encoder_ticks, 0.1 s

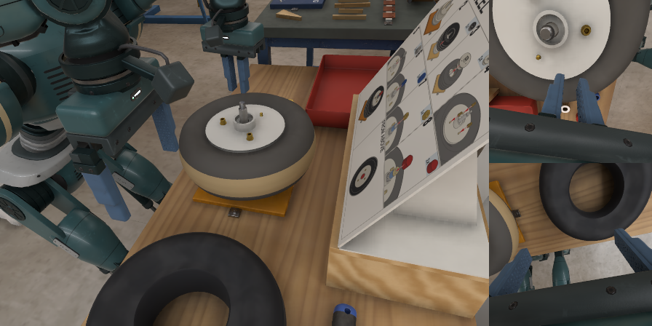R joints 139 48 -124 91 -60 96 -146, 457 -297 266, 1 -1 -100, 0 -100 1, 110. L joints 115 20 -99 90 -67 90 -34, 451 46 196, 0 0 -100, -98 20 0, 18. Torso joints 260. Base. Camera 685 -541 529, -29 70 -65, 95 30 -10
3633,2599,641,3082,1365,3138,391,110,3355,2276,919,3072,1287,3071,1666,18,260,0,0,2048

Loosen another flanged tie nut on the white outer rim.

3633,2599,641,3082,1365,3138,391,110,3350,2224,946,3054,1289,3080,1599,18,260,0,0,2048
